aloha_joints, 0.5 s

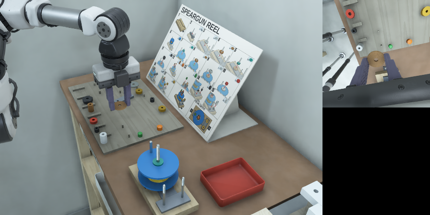R joints -72 104 73 135 68 92 36, 560 6 994, 1 0 -100, 98 -20 1, 34. Torso joints 613. Base. Camera 191 -638 1503, 51 64 -58, 78 -62 0
[-1.250, 1.811, 1.267, 2.352, 1.195, 1.611, 0.626, 0.31, 0.613, 0.000, 0.000, 0.000]

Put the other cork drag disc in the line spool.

[-0.812, 1.922, 1.235, 2.267, 1.096, 1.584, 0.255, 0.23, 0.614, 0.000, 0.000, 0.000]
